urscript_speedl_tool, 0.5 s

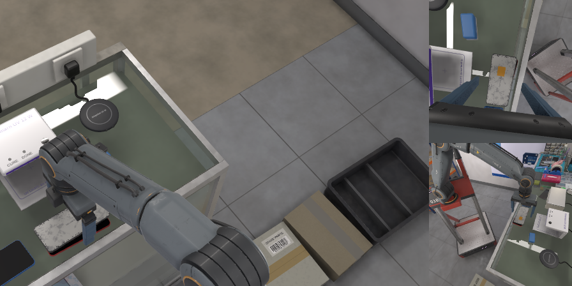R -130 1308 597, 0 100 0, 64 0 -77, 122. Camera 1364, 12 84 53, 99 -15 0

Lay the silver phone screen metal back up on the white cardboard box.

speedl(in_tool([-0.002, 0.000, -0.155, 0.00, 0.00, 0.00]), a=5)
rq_move(0)
